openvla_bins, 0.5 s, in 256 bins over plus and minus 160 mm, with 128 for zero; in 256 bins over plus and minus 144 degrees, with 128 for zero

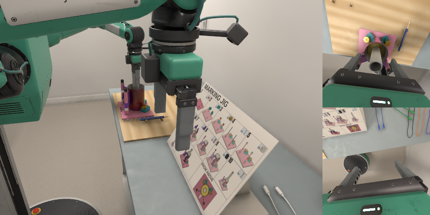R 14 24 392, -2 90 44, 27 43 -86, 110. L -127 -146 1169, -2 89 45, 27 44 -86, 91. Base. Camera 579, 2 -90 -44

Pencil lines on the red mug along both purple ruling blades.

126 128 127 128 128 128 255 126 128 127 128 128 128 211 57 106 128
